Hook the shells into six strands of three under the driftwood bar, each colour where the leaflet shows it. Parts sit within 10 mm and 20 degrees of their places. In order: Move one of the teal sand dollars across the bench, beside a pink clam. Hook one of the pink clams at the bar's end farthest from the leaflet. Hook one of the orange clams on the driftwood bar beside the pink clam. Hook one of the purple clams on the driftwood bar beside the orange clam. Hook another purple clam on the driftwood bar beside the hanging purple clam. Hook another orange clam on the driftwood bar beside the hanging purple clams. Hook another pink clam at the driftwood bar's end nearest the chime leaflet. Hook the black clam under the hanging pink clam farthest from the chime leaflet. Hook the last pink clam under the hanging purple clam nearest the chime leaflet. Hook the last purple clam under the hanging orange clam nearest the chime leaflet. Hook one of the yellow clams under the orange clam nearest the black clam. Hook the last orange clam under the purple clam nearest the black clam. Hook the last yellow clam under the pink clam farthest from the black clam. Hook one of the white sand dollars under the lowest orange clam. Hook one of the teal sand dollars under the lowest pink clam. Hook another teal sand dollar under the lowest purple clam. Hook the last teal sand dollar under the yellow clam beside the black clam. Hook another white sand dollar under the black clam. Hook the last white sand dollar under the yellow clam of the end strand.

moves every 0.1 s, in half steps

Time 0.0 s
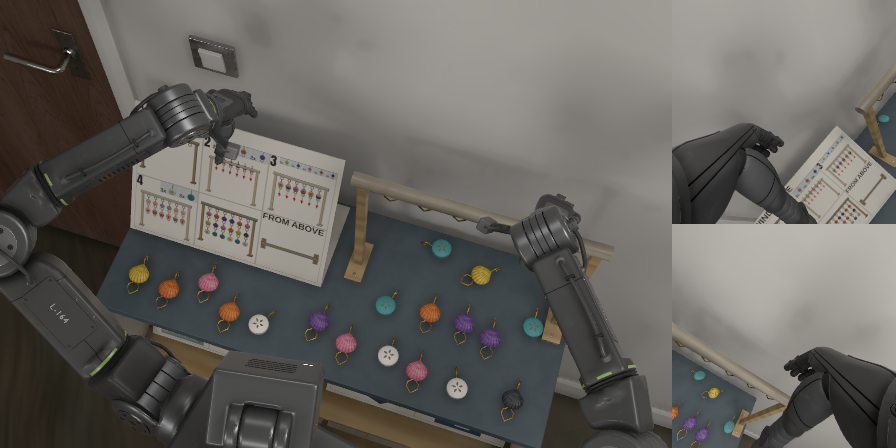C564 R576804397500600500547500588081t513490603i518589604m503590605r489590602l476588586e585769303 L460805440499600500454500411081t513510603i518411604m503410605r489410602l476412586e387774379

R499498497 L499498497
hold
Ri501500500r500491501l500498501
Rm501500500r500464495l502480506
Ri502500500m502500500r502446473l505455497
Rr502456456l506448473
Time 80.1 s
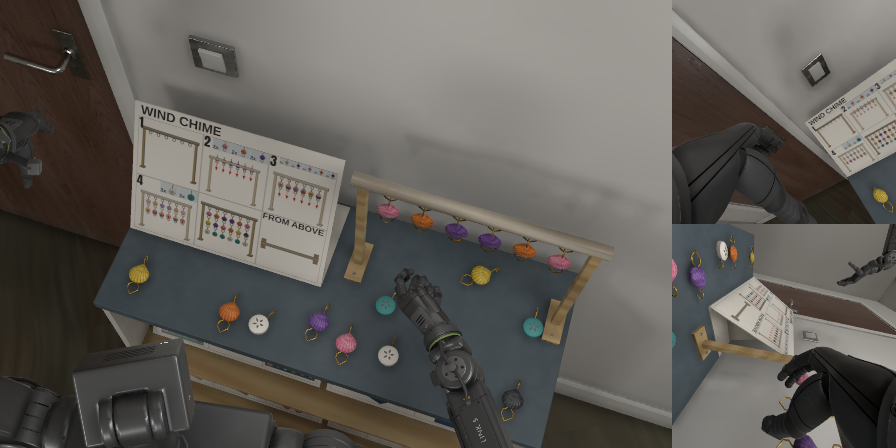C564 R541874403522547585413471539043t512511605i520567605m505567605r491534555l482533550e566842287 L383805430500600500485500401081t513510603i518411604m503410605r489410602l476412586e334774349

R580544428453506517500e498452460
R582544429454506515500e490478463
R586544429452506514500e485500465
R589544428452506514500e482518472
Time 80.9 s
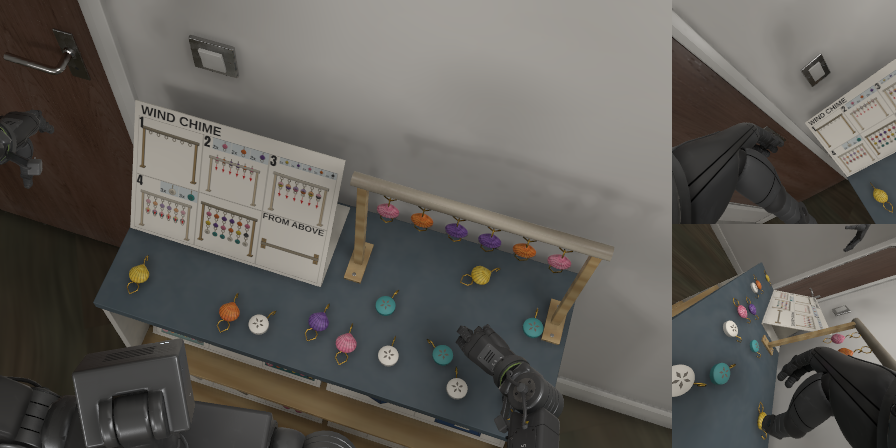C564 R567890380514586549419481556043t512512605i520567605m505567605r491534556l482533550e562843278 L383805430500600500485500401081t513510603i518411604m503410605r489410602l476412586e334774349

R582558433452506516500
R578564438452506516500
R566574448452506514500
R553580458452504514500
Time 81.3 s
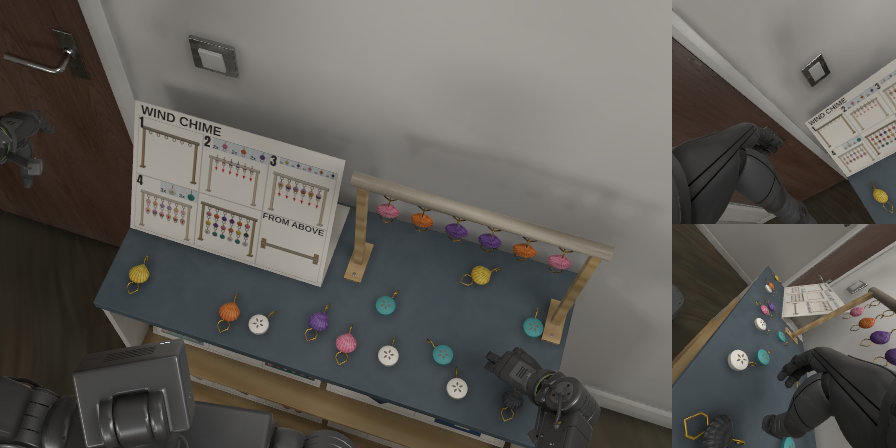C564 R580901370506597524422490562043t512512605i520567605m505567605r491534556l482533550e565842284 L383805430500600500485500401081t513510603i518411604m503410605r489410602l476412586e334774349

R536574472457504514500
R522560484463504510500
R513536490476504505500
R507516494487502501500
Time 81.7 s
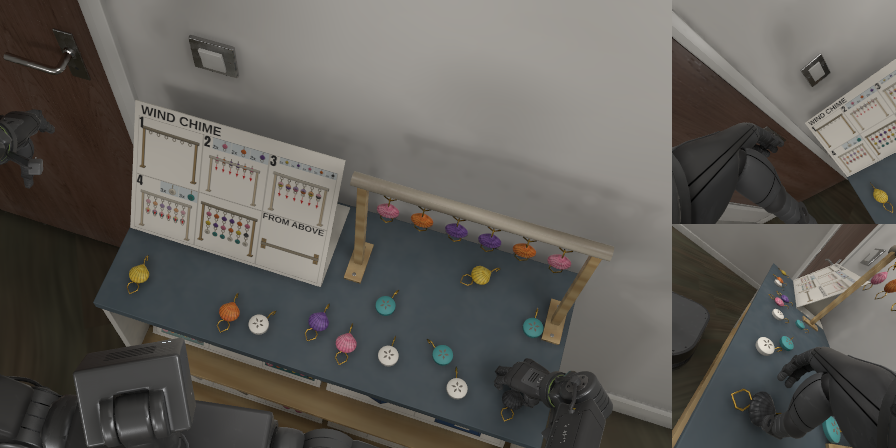C564 R584912366499600502424498564043t512512605i520567605m505567605r491534556l482533550e570837296 L383805431499600500485500401081t513510603i518411604m503410605r489410602l476412586e334774349

hold
hold
R499498497
hold
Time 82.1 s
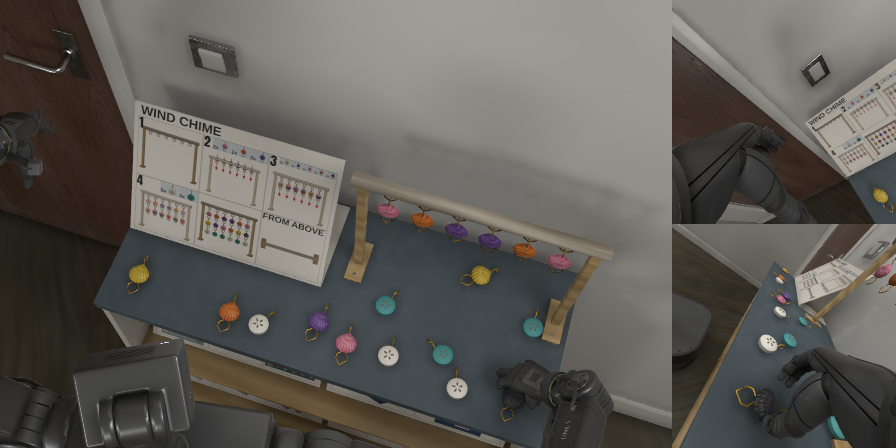C564 R585913366500600500424500565043t512512605i520567605m505567605r491534556l482533550e570837297 L383805430499600500485500401081t513510603i518411604m503410605r489410602l476412586e334774349

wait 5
R496498498
hold
hold
R498498499
hold
hold
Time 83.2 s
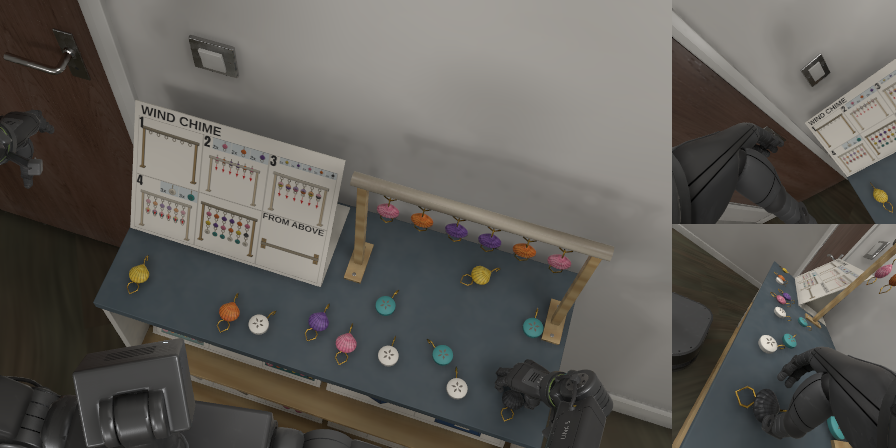C564 R585913366500600500424500565043t512512605i520567605m505567605r491534556l482533550e570837297 L383805430499600500485500401081t513510603i518411604m503410605r489410602l476412586e334774349

R501510498t500496500i500503500m500504500
R501522498
R501532498m500503500
R500536500
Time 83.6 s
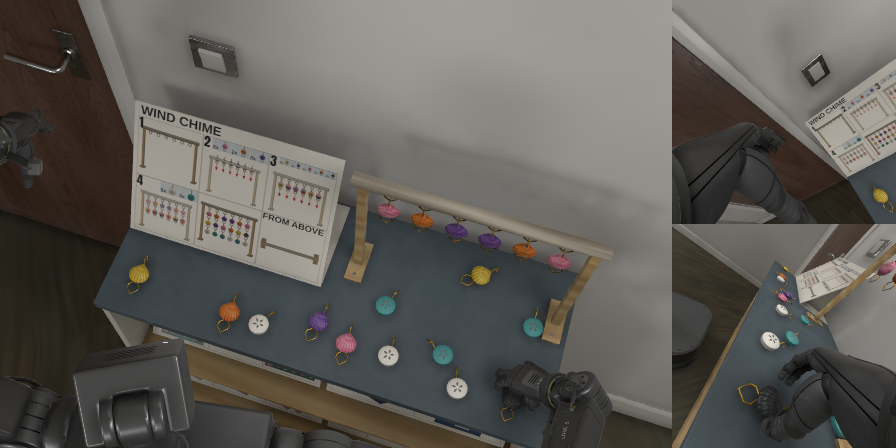C564 R585916366500600500424500565049t512508605i520570605m505571605r491534556l482533550e570839298 L383805430499600500485500401081t513510603i518411604m503410605r489410602l476412586e334774349

R498528499
hold
hold
hold
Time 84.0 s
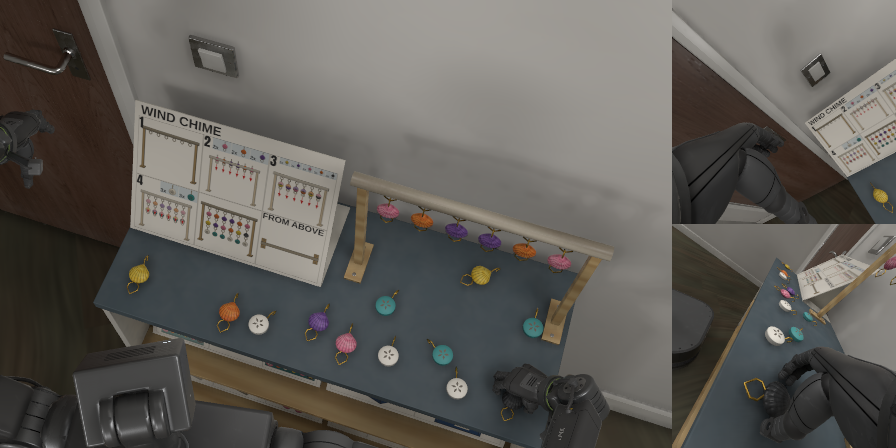C564 R585919366500600500424500565050t512508605i520570605m505571605r491534556l482533550e569842298 L383805430499600500485500401081t513510603i518411604m503410605r489410602l476412586e334774349

hold
R498504499t501505500i500494500m500494500
R498508499503500499500t501511500i500489500m500489500
Rt500511500i500488500m500488500
Rt500511500i500495500m500494500
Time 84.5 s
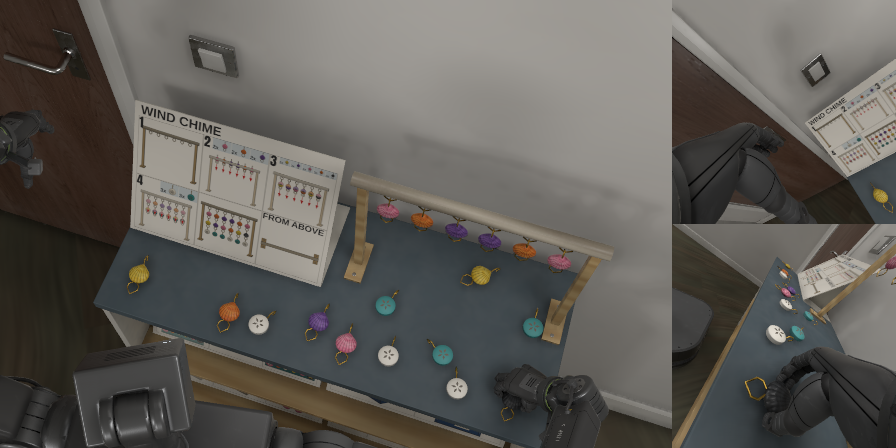C564 R585920366500600501424500565035t513514605i520562606m505562606r491534556l482533550e568843298 L383805430499600500485500401081t513510603i518411604m503410605r489410602l476412586e334774349

Rt500502499m500499499
Rt501508498i499496499m500497498r500500499l500500499
Rt501514497i499493499m500494498r500500497l501500498
R498498499t501516497i499492498m500493498
R498486499t501516497i499491498m500492498l501500498
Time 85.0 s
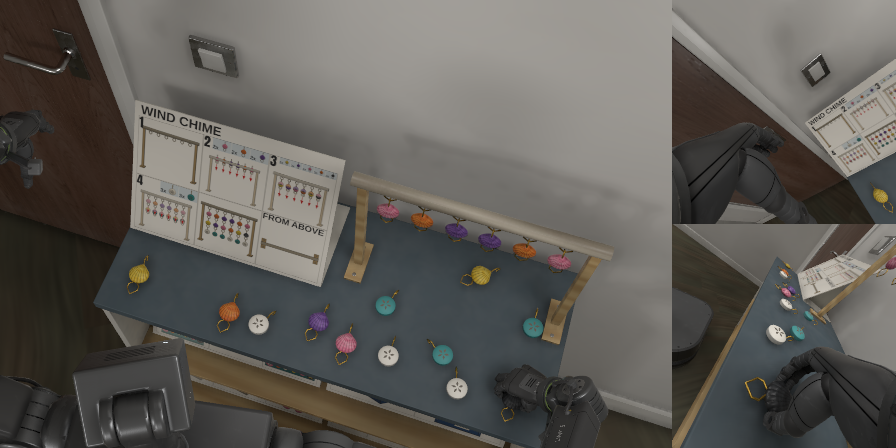C564 R585921366500600501424500565034t513515604i520562606m505561605r491534553l482533548e568843298 L383805430499600500485500401081t513510603i518411604m503410605r489410602l476412586e334774349

R498474499r500500498l501500498
R499464502511500496500t502516497r500500498
R500460504521498492500r500500498l500500498
R501456513532498488500
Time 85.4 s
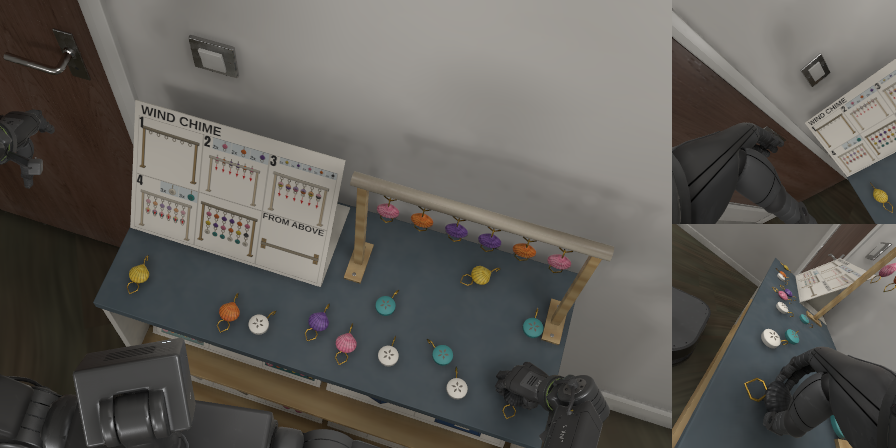C564 R585916367502600505424498565033t513515605i521561605m505561605r492534551l483533546e569839296 L383805430499600500485500401081t513510603i518411604m503410605r489410602l476412586e334774349

R504454521538496484500r500500498l500500498
R508452527542496484500
R510452531543498482500
R510454533545498483500r500501498l500501499
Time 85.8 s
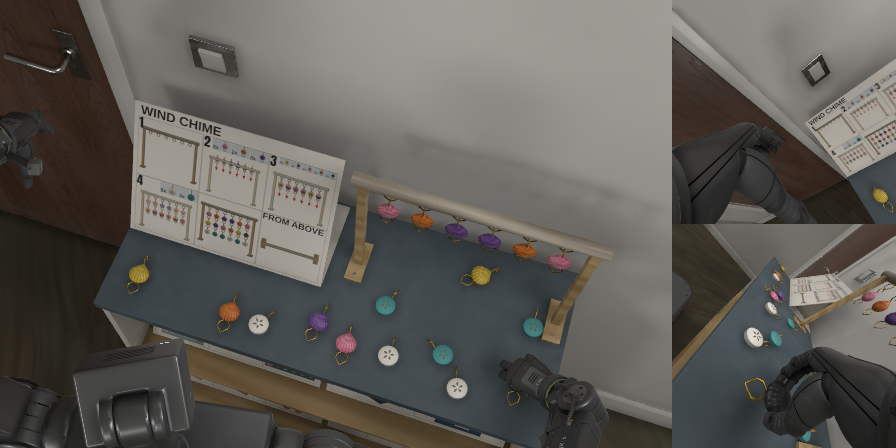C564 R586908372510596528422491562033t513515605i521561605m505561605r492534549l482533545e567841289 L383805430499600500485500401081t513510603i518411604m503410605r489410602l476412586e334774349

R510456533546498481500
R510456533546498481500
R510456533546498481500
R509456534546498481500
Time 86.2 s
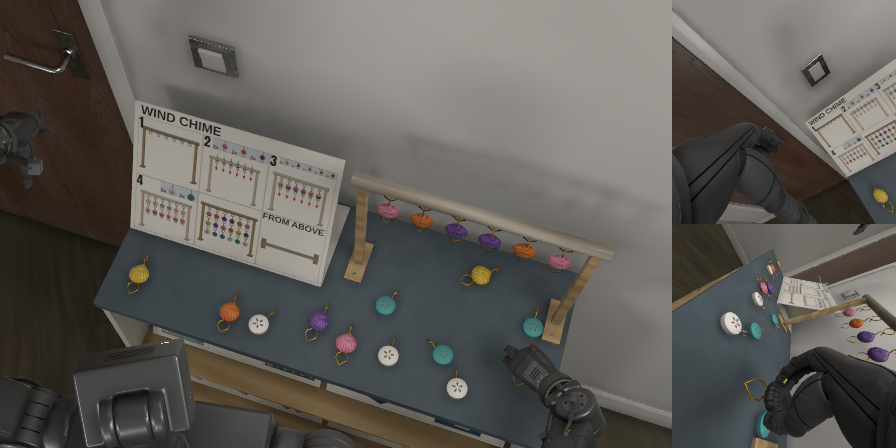C564 R588901378519584551420484557033t513515605i521561605m505561605r492535548l482534544e563847284 L383805430499600500485500401081t513510603i518411604m503410605r489410602l476412586e334774349

R509456534546498481500
R507456534545496483500
R507456534545496483500
R507454534545498483500
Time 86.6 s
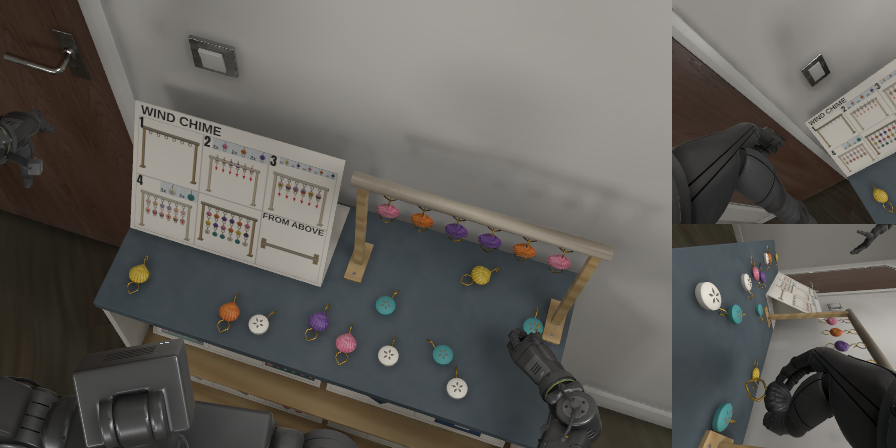C564 R590893385526566571417478551033t513515605i521561605m505561605r492535548l482534544e558856284 L383805430499600500485500401081t513510603i518411604m503410605r489410602l476412586e334774349

R508456532546498481500
R508454532546498481500
R508454532546498481500
R507454534546498481500
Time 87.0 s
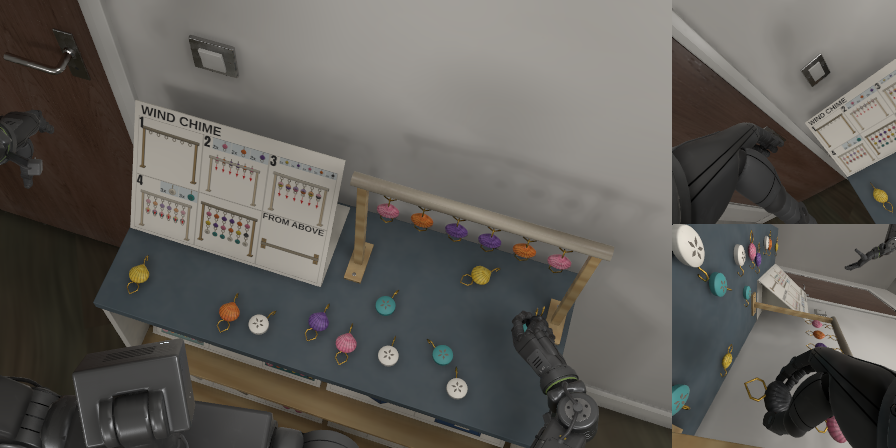C564 R592885391530543585414475543033t513515605i521561605m505561605r492535548l482534544e554864287 L383805430499600500485500401081t513510603i518411604m503410605r489410602l476412586e334774349

R509456534546498481500
R510462537545498483500
R512468538543498482500
R509478534540498483500
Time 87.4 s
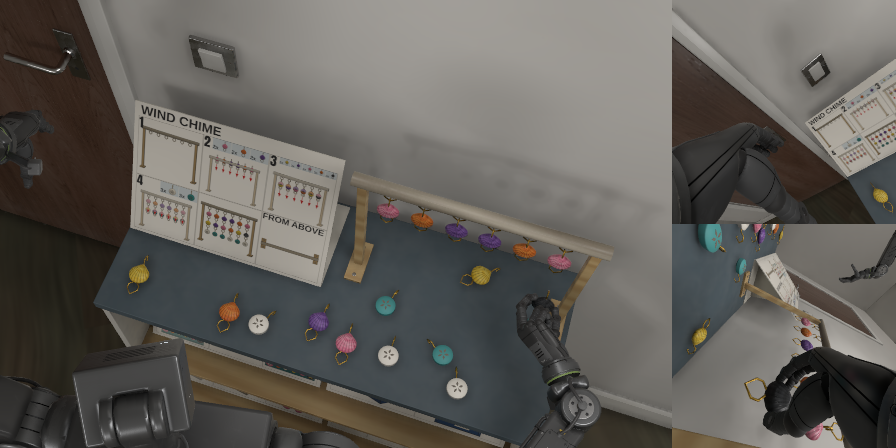C564 R594878397532517593410473535033t513515605i521561605m505561605r492535548l482534544e550872296 L383805430499600500485500401081t513510603i518411604m503410605r489410602l476412586e334774349

R507488529535498485500
R503494519524498491500
hold
hold
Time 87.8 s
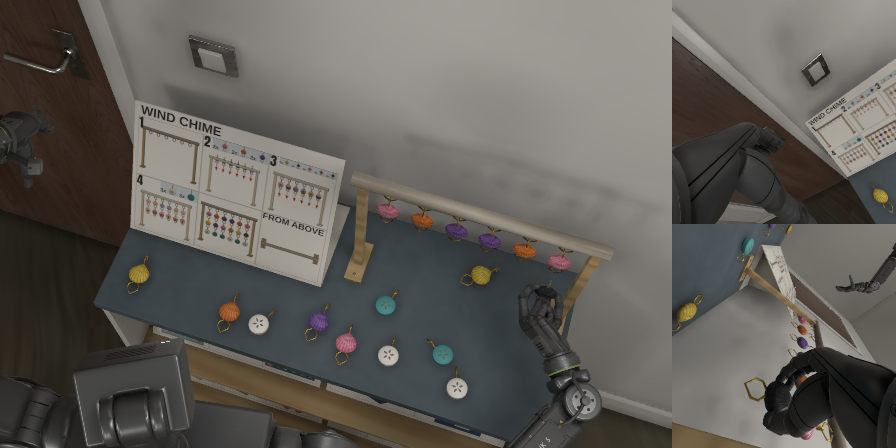C564 R594876402531500595408474530033t513515605i521561605m505561605r492535548l482534544e548875304 L383805430499600500485500401081t513510603i518411604m503410605r489410602l476412586e334774349

hold
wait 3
R501498498
hold
R502498496
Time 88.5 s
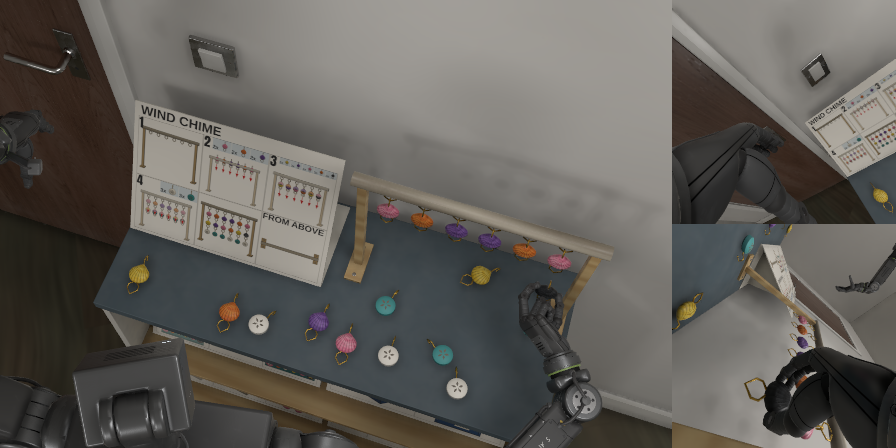C564 R595876402531500595408474530033t513515605i521561605m505561605r492535548l482534544e548875304 L383805430499600500485500401081t513510603i518411604m503410605r489410602l476412586e334774349

R501500498
hold
hold
hold
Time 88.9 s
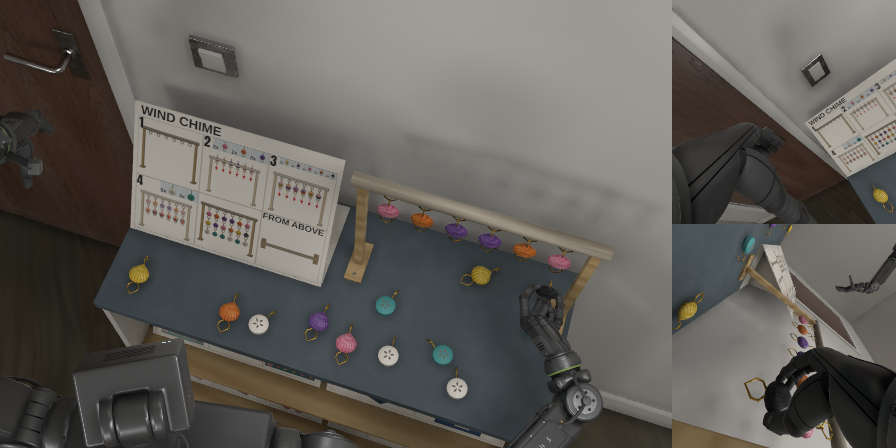C564 R595876402531500595408474530033t513515605i521561605m505561605r492535548l482534544e549875304 L383805430499600500485500401081t513510603i518411604m503410605r489410602l476412586e334774349

R504496511499500502500
R508496521498502504500
R510496526
R508498526
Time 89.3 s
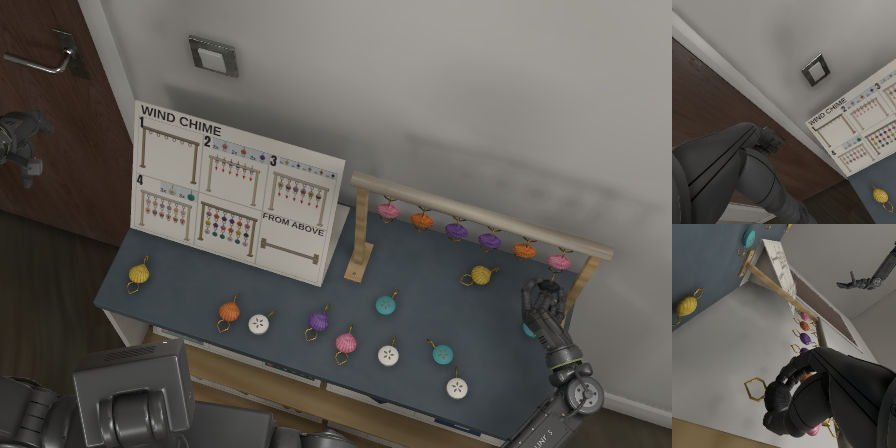C564 R596876405532501595409473531033t513515605i521561605m505561605r492535548l482534544e550874307 L383805430499600500485500401081t513510603i518411604m503410605r489410602l476412586e334774349

R505500519499500502500
R502504514
R502508510
R503510508
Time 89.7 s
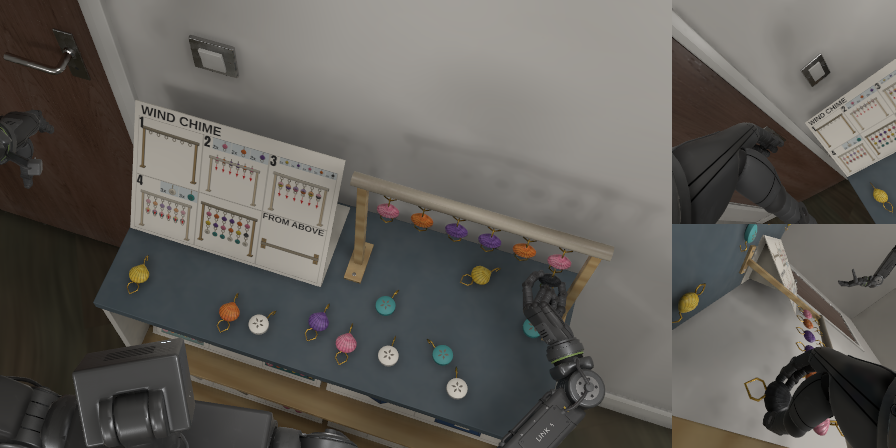C564 R597877408532501595409472531033t513515605i521561605m505561605r492535548l482534544e550873310 L383805430499600500485500401081t513510603i518411604m503410605r489410602l476412586e334774349

R502510505
R500512504
Rt503517496i498491498r500501499l500501499
R498504499
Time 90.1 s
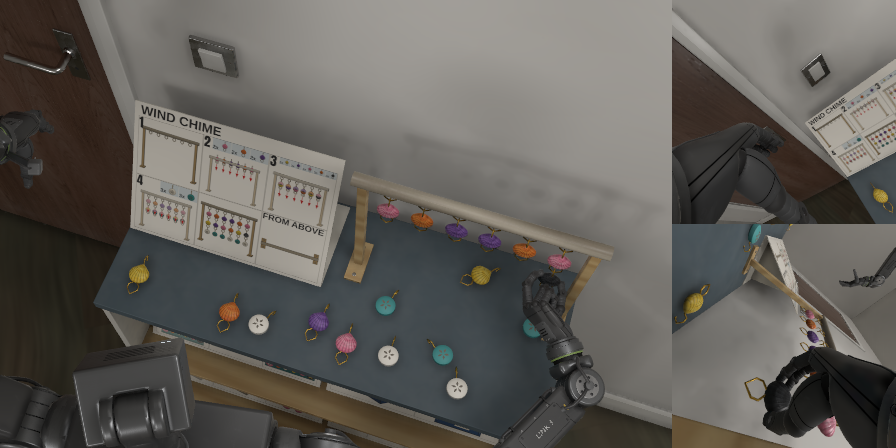C564 R597879409532501595409472531033t514515605i520561605m505561605r492535548l482534543e550873312 L383805430499600500485500401081t513510603i518411604m503410605r489410602l476412586e334774349

hold
hold
Rt500516497m500494499r500501499
hold
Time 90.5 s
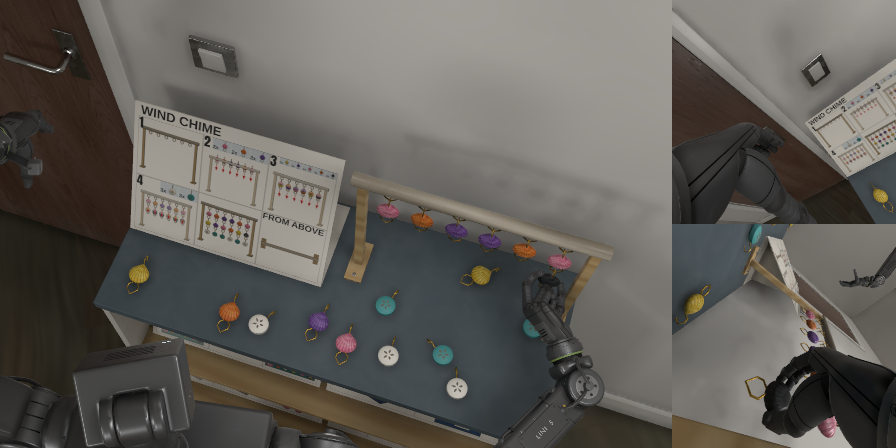C564 R597879409532501595409472531033t514515604i520561605m505561605r492536547l482535543e550873312 L383805430499600500485500401081t513510603i518411604m503410605r489410602l476412586e334774348

Rt500508499i500495499m500497499
Rt501500500i500500501m500500499r500499501
R499500497t501499500i500501500m500501500
Rt501499500i500502500m500502500
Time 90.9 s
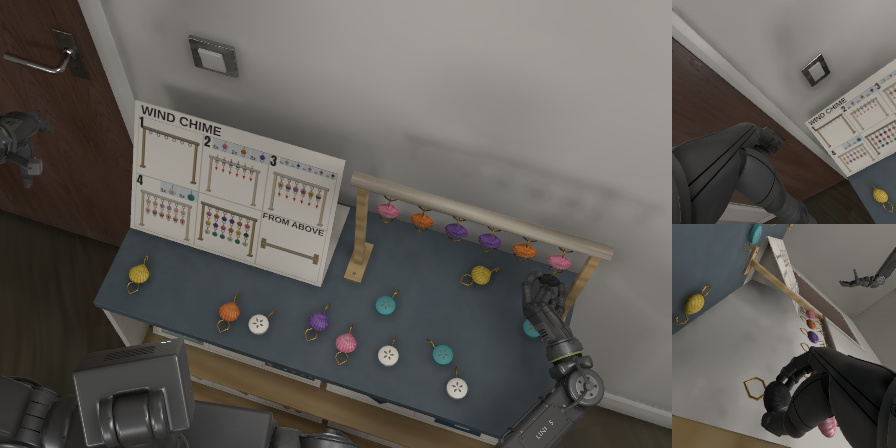C564 R597879409532501595409472531037t514513605i520563606m505562605r492535547l482535543e550873312 L383805430499600500485500401081t513510603i518411604m503410605r489410602l476412586e334774349

Rt500498500i500502499m500502500
Rt500498500i500503500m500503500
R496498489t500497500i500503500m500503500
R490496474t499499500m500503500r500500502l500500502
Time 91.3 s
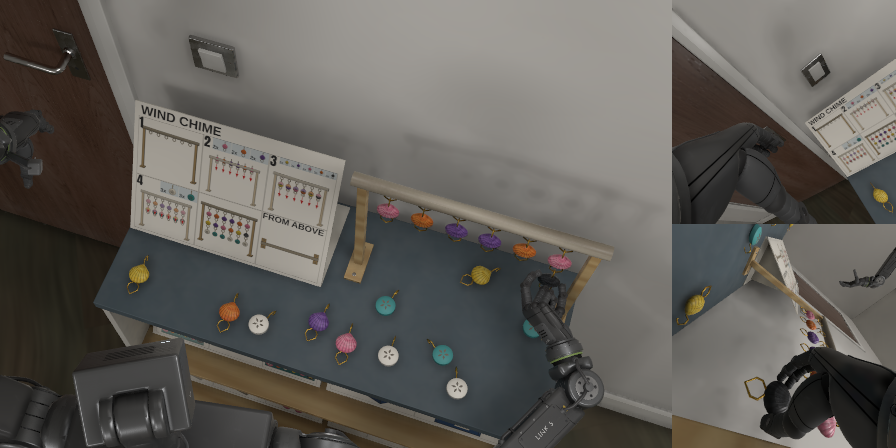C564 R597879408532501595409472531042t514511605i520566605m505565605r492535548l482535543e550874312 L383805430499600500485500401081t513510603i518411604m503410605r489410602l476412586e334774349

R479498464496500500500r500499505l500499502
R462502463486498502500l501498505
R442506472473496506500m500501500r500499502l500499503
R420512482464492506500r500500502
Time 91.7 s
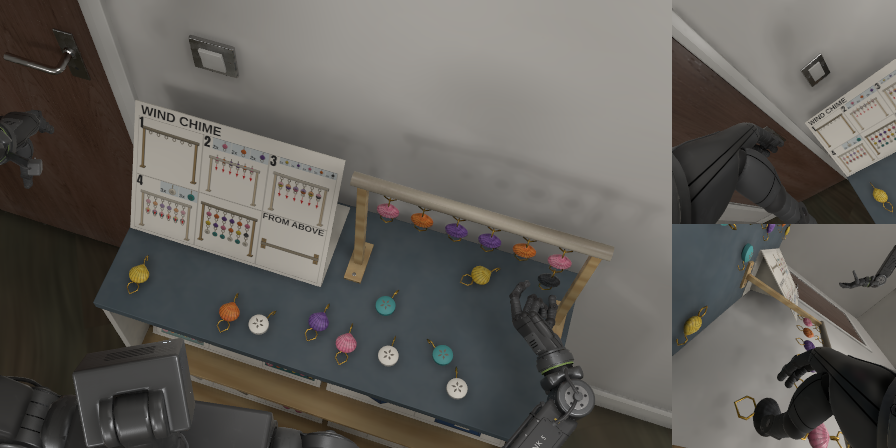C564 R591880403531511594409474533043t513511605i520567605m505567605r492534552l482533547e549874302 L383805430499600500485500401081t513510603i518411604m503410605r489410602l476412586e334774349

R406518491457492507500t499500500l500500501e505476428
R397522496455492508500
R394522497455492508500r500500502l501500501
R393524499454492510500l500500501
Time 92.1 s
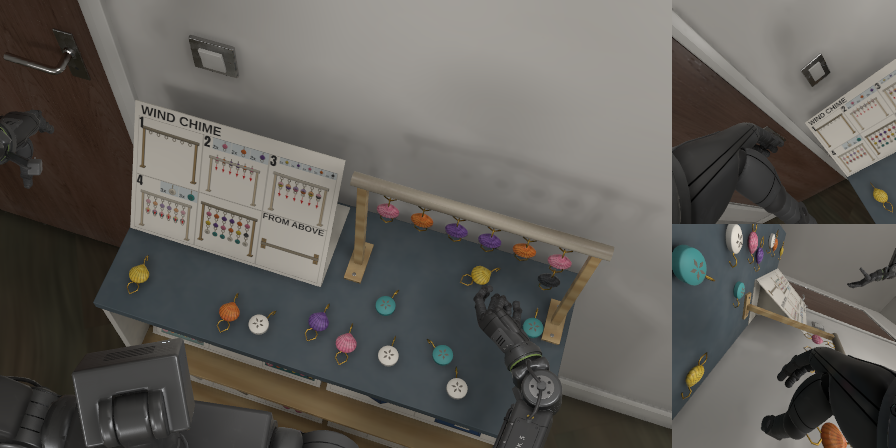C564 R574885402526536589409479535044t513511605i520567605m505567605r492534554l482533548e551869291 L383805430499600500485500401081t513510603i518411604m503410605r489410602l476412586e334774349

R393524499454490510500l500500501
R393524499454490510500r500500501l500500501
R394524497452490509500l500500501
R395526495452492509500
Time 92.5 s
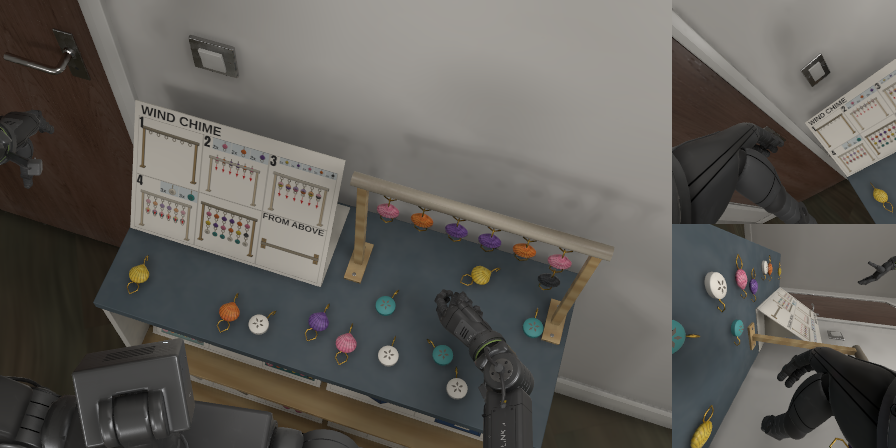C564 R559889402521557579408483536044t513511605i520567605m505567605r492534555l482533549e560855288 L383805430499600500485500401081t513510603i518411604m503410605r489410602l476412586e334774349

R395526495452492509500
R393528494454492510500e560382581
R397528492454492510500e544408585
R402530485453492508500e520468570
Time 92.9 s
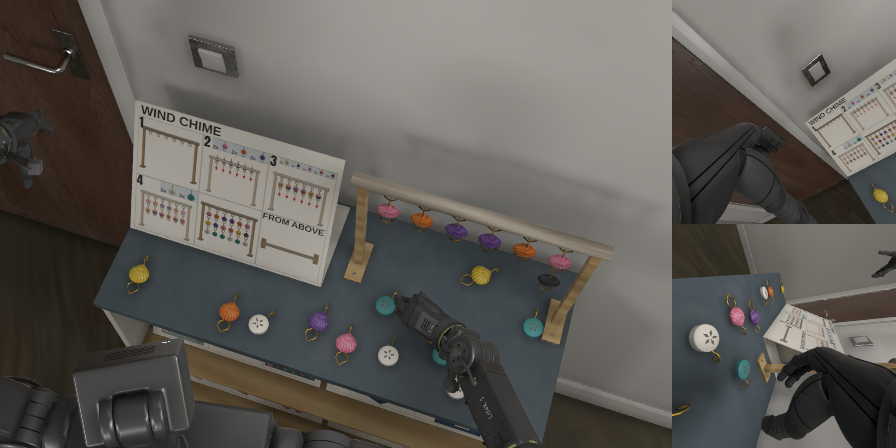C564 R538895400513579560407488536044t513511605i520567605m505567605r492534555l482533550e571836299 L383805430499600500485500401081t513510603i518411604m503410605r489410602l476412586e334774349

R406528485453492508500
R405530487453492508500
R405532489453492508500
R403534488453492508500
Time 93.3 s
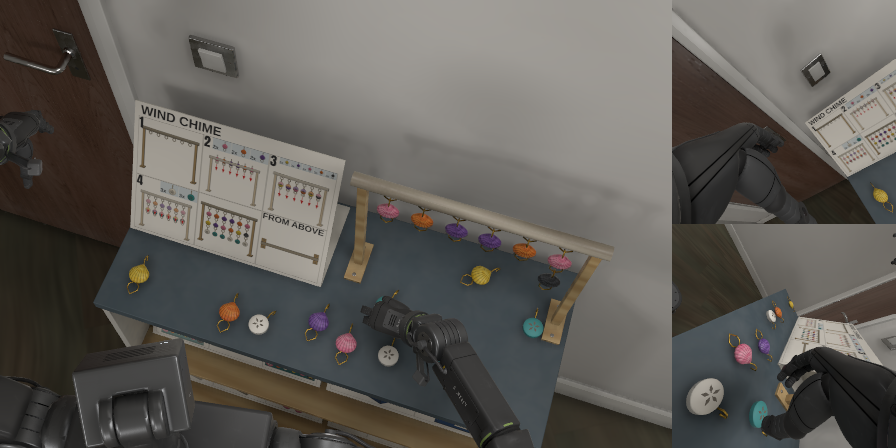C564 R523901397507593537406494534044t513511605i520567605m505567605r492534555l482533550e569844307 L383804430499600500485500401081t513510603i518411604m503410605r489410602l476412586e334774349

R405538487453492508500
R410542486453494508500
R427544487455494508500
R445542491459494508500
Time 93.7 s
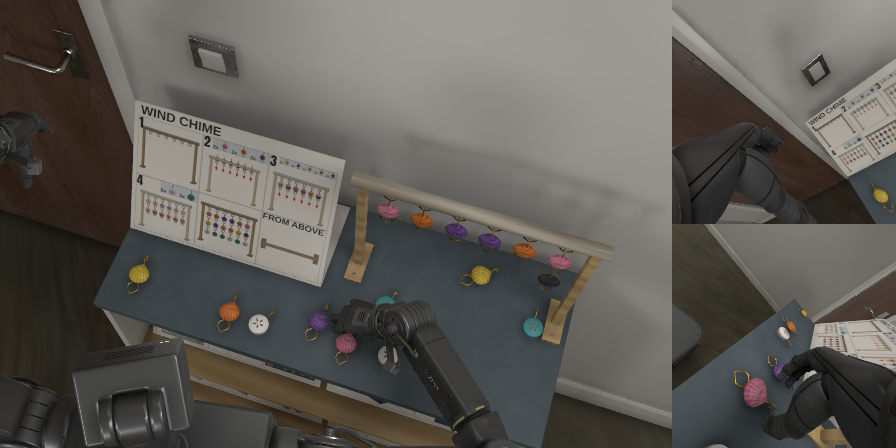C564 R509909394502599511405498532044t513511605i520567605m505567605r492534555l482533550e562858317 L383805430499600500485500401081t513510603i518411604m503410605r489410602l476412586e334774349

R467534494469494506500
hold
R493508497
hold
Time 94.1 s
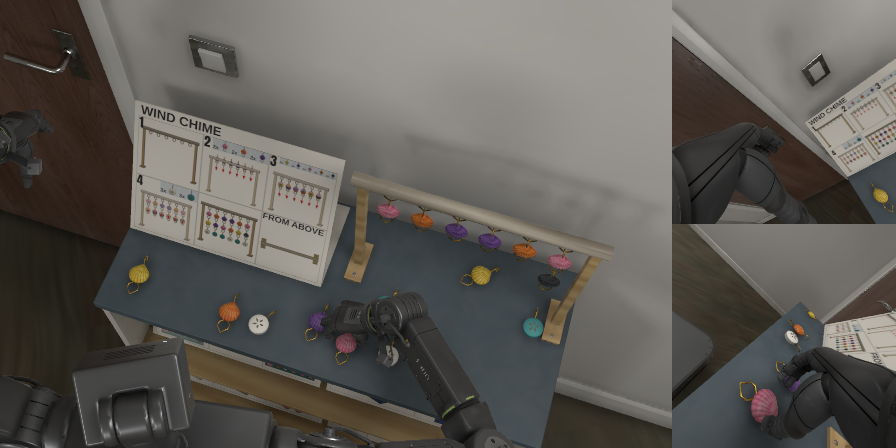C564 R505913394500600500405500530044t513511605i520567605m505567605r492534555l482533550e559862322 L383805430500600500485500401081t513510603i518411604m503410605r489410602l476412586e334774348

hold
hold
R503512499t500498500i500503500m500503500
R503524499t500497500i500504500
R503536499m500503500
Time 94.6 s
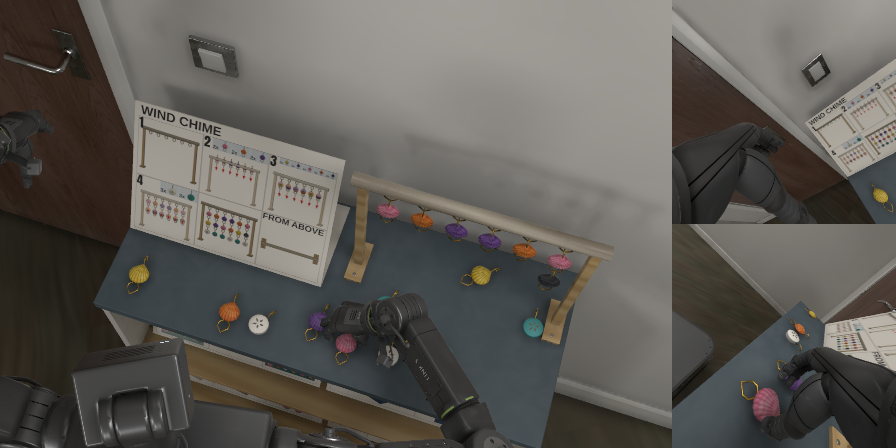C564 R506914394500600500405500530047t512510605i520569605m505569605r492534555l482533550e558863322 L383805430500600500485500401081t513510603i518411604m503410605r489410602l476412586e334774348

R501538498
R501530498
R501516498500502500500
hold
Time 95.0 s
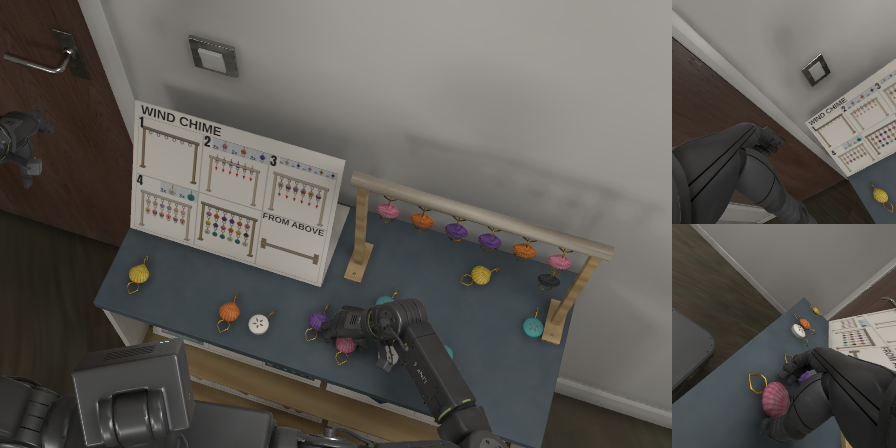C564 R506919394500600500405500530050t512508605i520571605m505571605r492534555l482533550e557865322 L383805430500600500485500401081t513510603i518411604m503410605r489410602l476412586e334774348

hold
R499498497500500500500
hold
R499500497t500506500i500495500m500494500
R501506498500498500500t500511500i500489500m500489500
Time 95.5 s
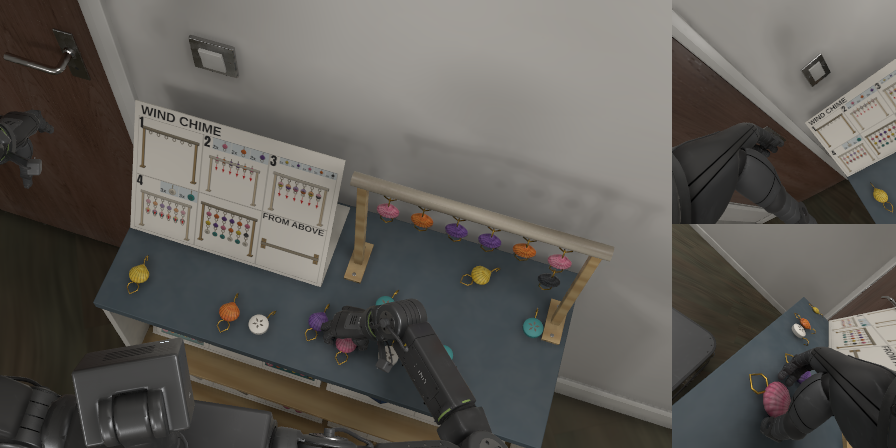C564 R506920393500600500405500530045t512511605i520568606m505568605r492534555l482533550e557865322 L383805430500600500485500401081t513510603i518411604m503410605r489410602l476412586e334774348

R498506499t500512500i500488500m500488500
R498504499t500505500i500494500m500495500
Rt501504499i499500499m500500499r500500499
R501502498t501511498i499499499m500498498r500500497l501500498
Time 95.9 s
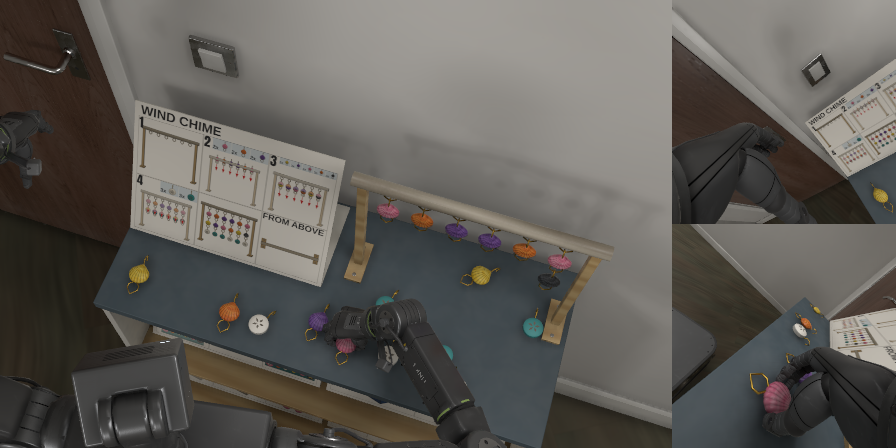C564 R506920394500600500404500530037t513514605i520563605m505563605r492534555l482533549e557865322 L383805430500600500485500401081t513510603i518411604m503410605r489410602l476412586e334774348

R501502498t501516497i499496499m500495498
Rt501514497
R499494497t501515497i499492499m500492499r500500498l500500498
R499480497r500500498
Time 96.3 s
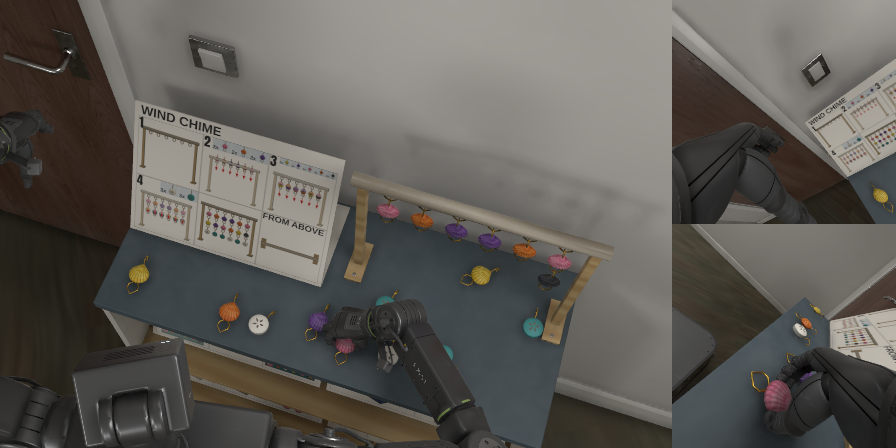C564 R506920393500600500404500530035t513516604i520563605m505563605r492534552l482533547e557865322 L383805430500600500485500401081t513510603i518411604m503410605r489410602l476412586e334774349

R502468501505500498500m500491498r500500498l500500498
R507458503516500494500r500500498l501501498
R518456508526500492500
R527454512536500488500r500500498l500501498
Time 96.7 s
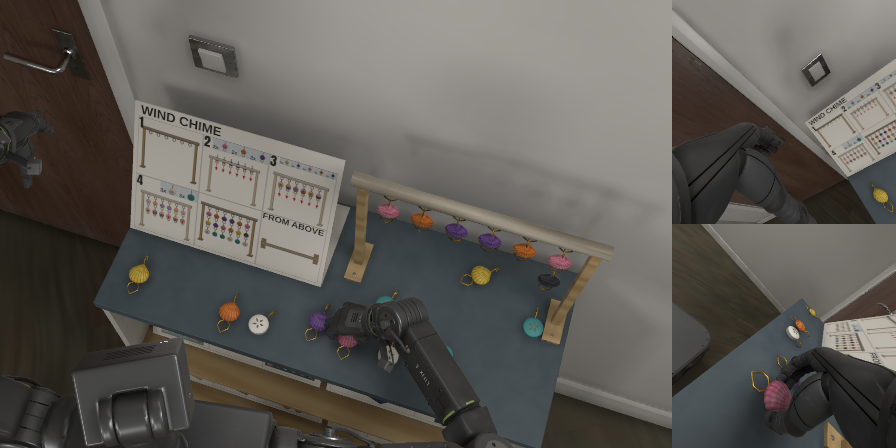C564 R507914395503600509405500530034t513516604i520563605m505563605r492534550l483534545e559862320 L383805430500600500485500401081t513510603i518411604m503410605r489410602l476412586e334774348

R538452519542500488500
R543452521546500485500
R545452522546500485500m500492498r499501499l500501499
R548454521546500485500
